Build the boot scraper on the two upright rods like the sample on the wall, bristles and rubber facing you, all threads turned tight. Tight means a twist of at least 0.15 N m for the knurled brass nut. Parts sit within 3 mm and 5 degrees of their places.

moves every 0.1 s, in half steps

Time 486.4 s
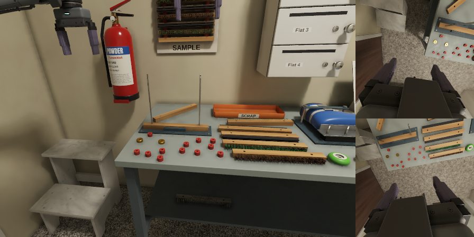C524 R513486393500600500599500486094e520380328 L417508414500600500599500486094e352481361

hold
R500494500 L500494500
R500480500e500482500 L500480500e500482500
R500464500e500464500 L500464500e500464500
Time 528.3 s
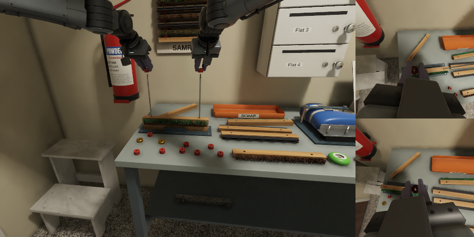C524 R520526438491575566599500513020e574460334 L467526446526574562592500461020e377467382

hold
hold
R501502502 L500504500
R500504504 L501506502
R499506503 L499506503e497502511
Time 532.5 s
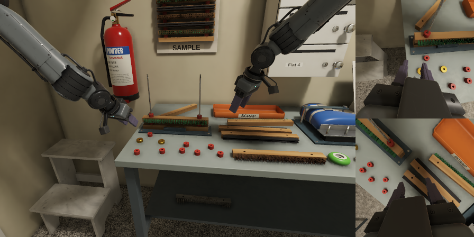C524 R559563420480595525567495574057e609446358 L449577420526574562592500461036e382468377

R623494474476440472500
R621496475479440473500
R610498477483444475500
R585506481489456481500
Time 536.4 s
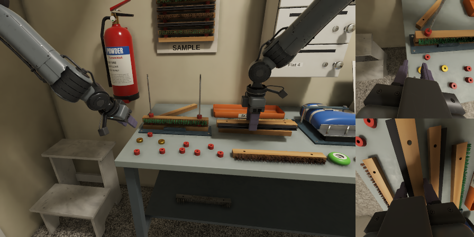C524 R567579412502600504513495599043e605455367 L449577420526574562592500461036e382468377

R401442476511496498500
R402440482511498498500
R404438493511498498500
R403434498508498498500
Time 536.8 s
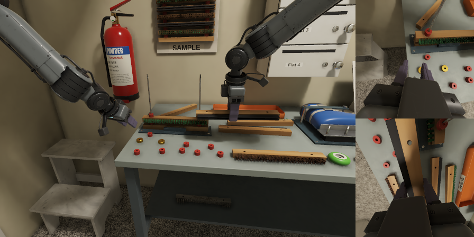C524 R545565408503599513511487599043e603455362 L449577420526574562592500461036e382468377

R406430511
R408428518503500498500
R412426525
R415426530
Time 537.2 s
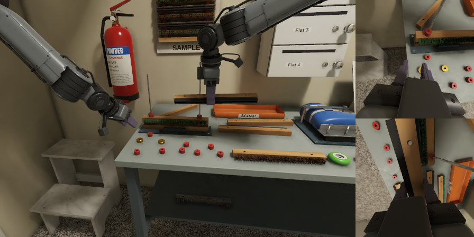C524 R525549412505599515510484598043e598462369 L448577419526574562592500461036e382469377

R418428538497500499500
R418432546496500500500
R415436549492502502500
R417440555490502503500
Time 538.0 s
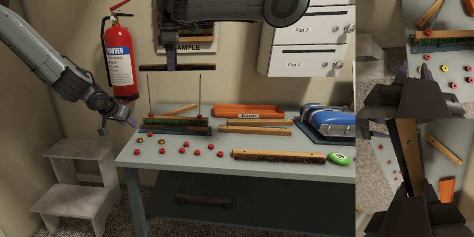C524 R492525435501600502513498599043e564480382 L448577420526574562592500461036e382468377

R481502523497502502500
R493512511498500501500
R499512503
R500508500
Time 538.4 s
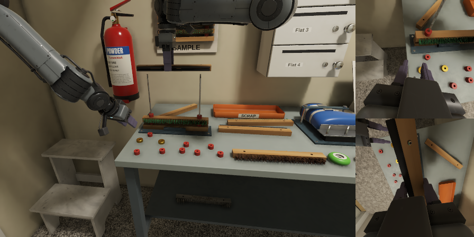C524 R489527438500600500513500599043e558481382 L448577420526574562592500461036e382468377

hold
hold
hold
R498508501
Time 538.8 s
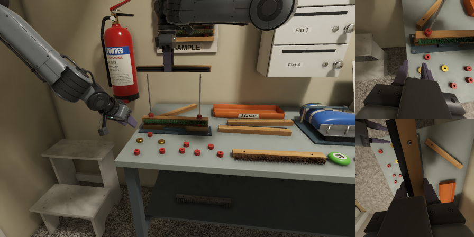C524 R489528438500600500513500599043e559481382 L448577420526574562592500461036e382468377

R498516501
R498518501
R500516500
R501512502496500505500
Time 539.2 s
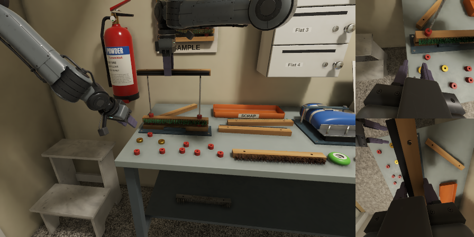C524 R489532438500600500514501599043e557482381 L448577420526574562592500461036e382468377

R502510503493500507500
R503512501496500505500
R501514502
R501514502500500500500
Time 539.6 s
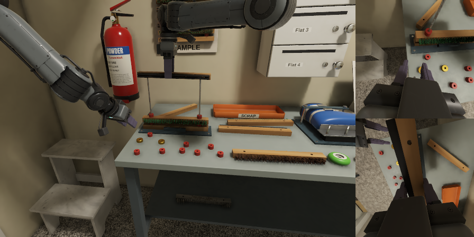C524 R489535438497600496514504599043e553482376 L448577419526574562592500461036e382468377

R502512503
R502508503
hold
hold
R502500503
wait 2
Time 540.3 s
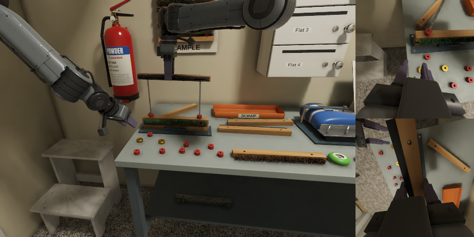C524 R489536438496600496514504599043e552482375 L448577419526574562592500461036e382468377

R501520502504500495500
R500544500507500493500
R499564498506500494500
R499582498
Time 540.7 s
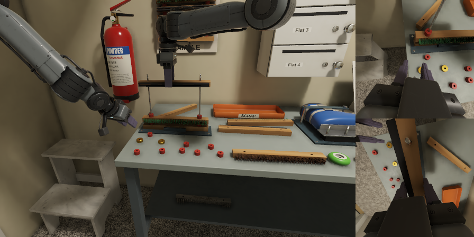C524 R489545438500600500514500599044e553482376 L449577420526574562592500461036e382468377

R498598501
R500606500
R500596500
R500576500
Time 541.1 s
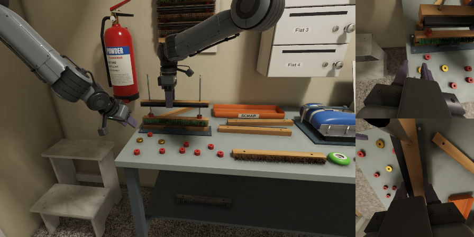C524 R489567438500600499514500599044e545482374 L448577420526574562592500461036e382468377

R500552500
R500532500500500500514
R500516500
hold
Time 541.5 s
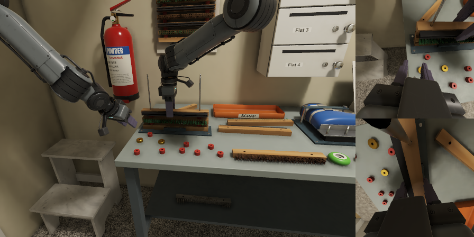C524 R489575438500600500514500599045e541482375 L448577420526574562592500461036e382468377

hold
hold
hold
R500478500e503498489 L506506480500498500500
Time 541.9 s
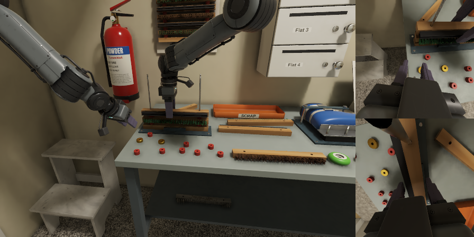C524 R489575438500600500514500599058e541482375 L448577419526574562592500461036e382468377

R500456496501504502478 L515512456502498499500
R501448478507518503500 L528518427499498498500
R502448461511534507500 L534522414
R501454443516552511500 L531520416
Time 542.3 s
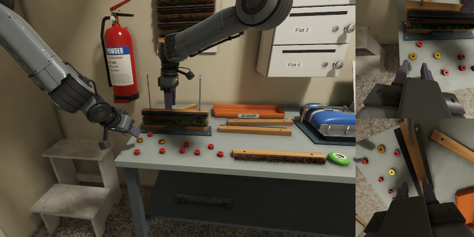C524 R489563432496600506532495595035e547481368 L454582403526574562593499462036e391470369

R503466432522564513500 L523516430
R507482430527566514500 L514512454499502503500
R515500432529566517500 L509508473
R526530439531564521500 L504504484
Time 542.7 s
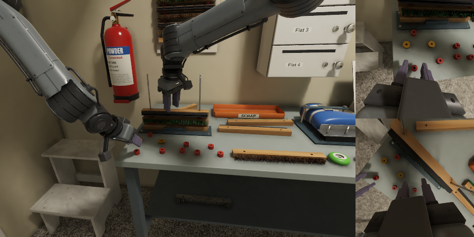C524 R492561418493595529575486565036e553475349 L457584394526575561592500461036e399471364

R535556446534560521500 L503502489
R542574453534556526500 L500502496
R543578460535550530500
R539566467529540529500
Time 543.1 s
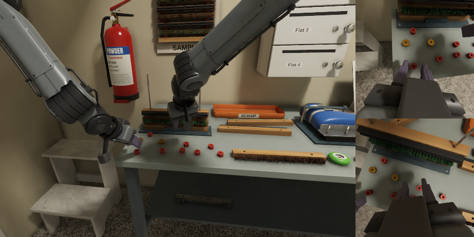C524 R501577407492583555596491527036e553469338 L457584393526575561592500461036e400471364

R529550478523528523500
R520534488517518516500
R512522493511512510500 L501500502
R507514496506506506500
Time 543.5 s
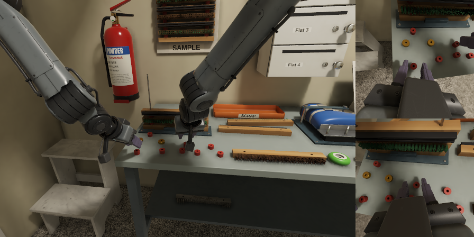C524 R505584404492575565599500513036e549469338 L458584393526575561592500461036e400471364

R503506498504502502500
R502502499
hold
hold
hold
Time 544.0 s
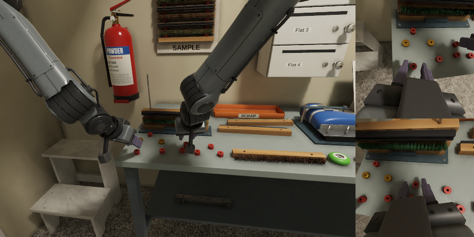C524 R505584404491574566599500513036e548470339 L458584393526575561592500461036e400471364

R499512510 L502512508
R497524518 L506524513
R496528521 L508528516
R498530513 L506530513
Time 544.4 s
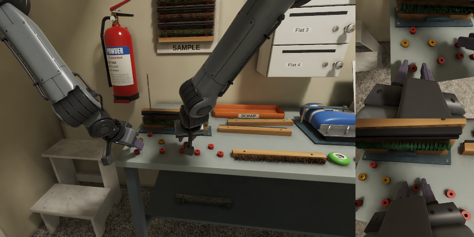C524 R504588407491574566599500513036e545472343 L459588395526575562592500461036e404473365

R499526505 L503526505
R499520503 L501520502
R498512501 L501512502
hold
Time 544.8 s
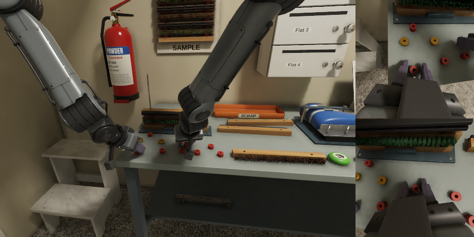C524 R504593408491574566599500513036e542474346 L459593396526575561592500461036e410474366

L500500500
R500500500500502500476 L497500499500500500476
hold
R499500498
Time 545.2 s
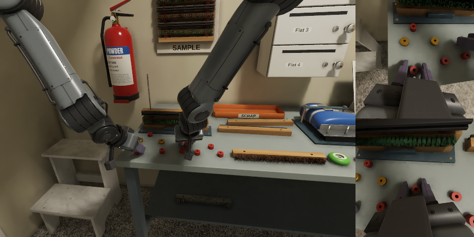C524 R504593408492574566599500512036e542474347 L459593396526575561592500461036e410474367

hold
L502500499
hold
hold
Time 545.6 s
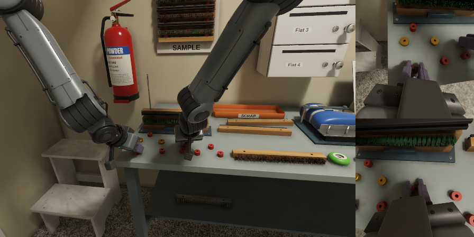C524 R504593408492574566599500512020e542474347 L459593396526575561592500461021e410474366

hold
R501478502 L499480503e474496504
R503452505 L500458507e447490502
R510426513500498500500 L502436522
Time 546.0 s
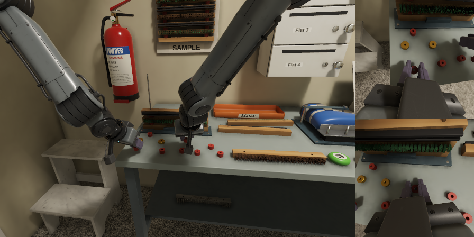C524 R504586409492575566599500512020e545472343 L459587397525575561592500461021e404473367

R520406525 L507420542
R530392533 L511410561501500497500
R535388537e574464467 L511408568
R539388533502500499500 L509406569
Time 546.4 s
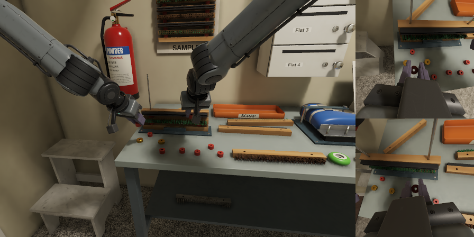C524 R511562416491575566599500513020e561464333 L461567410526575561592499461021e387468370

R544386530 L509404569e448484527
R542388535501500497500 L507400566e457484526
R536392548 L506400564503500501500
R524402563500502500500 L509404569
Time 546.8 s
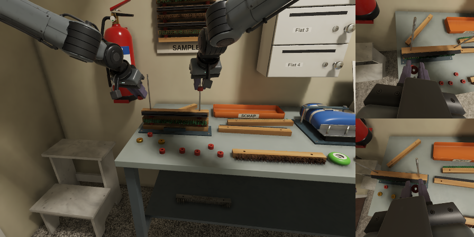C524 R519538424492575566599499513020e573456329 L463545424526575561592500461021e377464375

R514412569 L513408574
R506430564 L514416576
R501454551501500502500 L515428571
R499482533 L515446559
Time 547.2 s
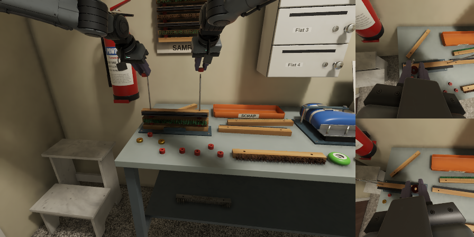C524 R520525437492575566599500512020e574458332 L466528440526574562592500461021e375465379

R500502519 L511462545e508512521
R499508505 L504486526e504508518
R498508501 L503506512
L502512503
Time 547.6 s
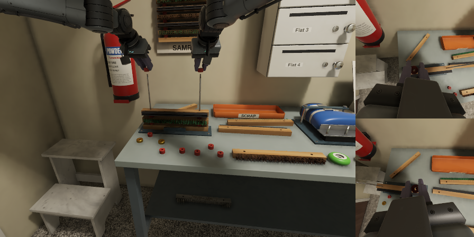C524 R520526438492575566599500512020e573460333 L467526445526574562592500461021e377467382

L501508502
hold
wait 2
R501502502 L500502500
R502504503 L499506503
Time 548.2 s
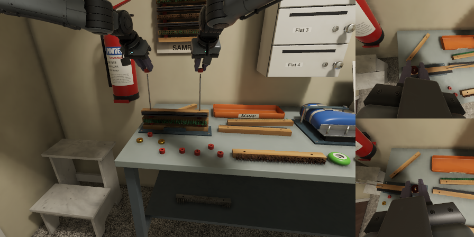C524 R520527438492575566599500512020e573460334 L467527445526574562592500461021e377467383

R501506502 L499506503
R498508501 L500506500
R498512501 L500512500
R500516500503500501500 L500516500
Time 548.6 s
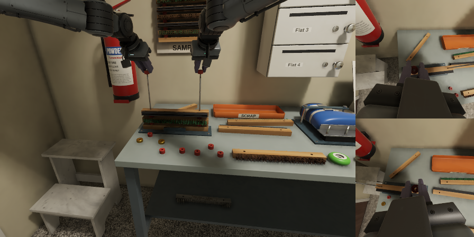C524 R520528439492575566599500512020e573461334 L467529446526574562592500461021e377467383

R502516496507500500500 L499514498505500497500
R500516493510500501500 L499514494510500497500
R499516494 L499516494
R501520497 L498522497
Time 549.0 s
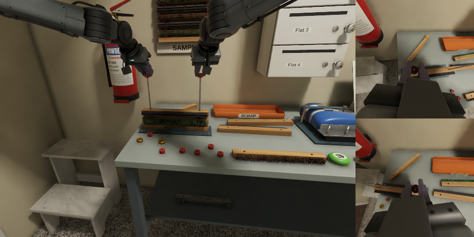C524 R520532439491570570599500512020e574460334 L467532446527571565592500461021e377467383

R499532498493500500500 L499532498495500503500
R500544500490500499500 L500544500490500503500
R500558500493500500500 L501558502492500502500
R500572500 L501570502
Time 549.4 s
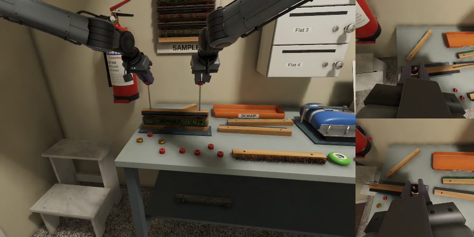C524 R520541439492574567599500512020e572463337 L467541446526574562592500461021e379469384

R500586500 L501586502
R500594500 L498596501e528518516
R500586500 L500586500
R500568500 L500566500
